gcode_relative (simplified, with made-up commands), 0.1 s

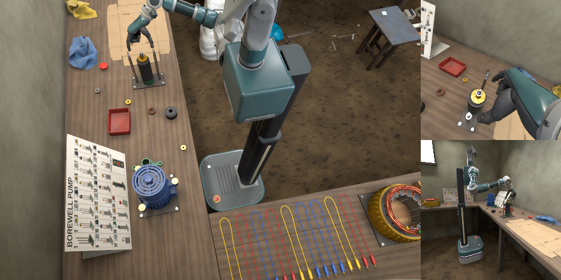R 388 -471 1023, 0 35 -94, 100 -1 0, 62, tips 15 -6 123, 15 98 125, 6 43 74, -10 40 66, -21 39 60. Base. Camera 309 526 2036, -12 -42 -90, -98 22 3

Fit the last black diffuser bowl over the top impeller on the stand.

G91 G1 X-3.2 Y0.5 Z12.6 A0.2 B-0.3 C-0.8 S55.0
M100 (thumb) 0.5 1.7 0.7
M100 (index) 0.8 -1.2 0.8
